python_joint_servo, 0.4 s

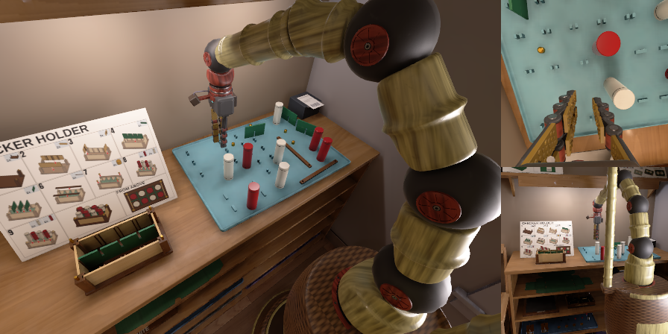R joints -12 15 23 78 1 63 104, 640 131 936, 0 1 -100, -100 5 0, 24. Torso joints 70. Base. Camera 58 383 1458, 58 -38 -72, -49 -87 7
arm.servo_j([-0.205, 0.265, 0.406, 1.366, 0.013, 1.099, 1.818])
arm.gripper.move(0.024)
torso.move(0.070)
base.move(0.000, 0.000, 0.000)

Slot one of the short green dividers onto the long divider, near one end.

arm.servo_j([-0.030, 0.383, 0.376, 1.251, 0.003, 1.126, 1.681])
